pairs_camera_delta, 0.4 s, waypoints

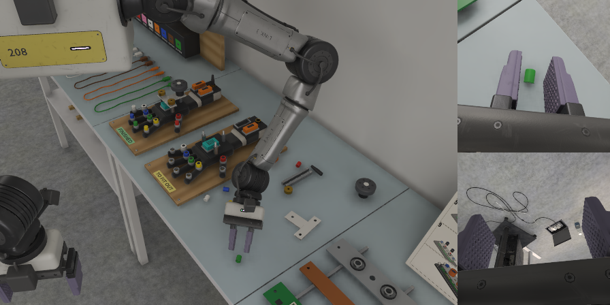R -292 207 704, 0 75 67, 99 -8 8, 94. L 27 232 1105, -17 96 -21, -98 -13 16, 27. Base. Camera 958, -1 -74 -67

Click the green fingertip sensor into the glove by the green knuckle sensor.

R: position x=+0 y=+0 z=+0 | L: position x=+0 y=+18 z=+15 rotation rx=+0.2 ry=+1.1 rz=+0.8 | base forward=+0 left=+0 turn_left=+0.0
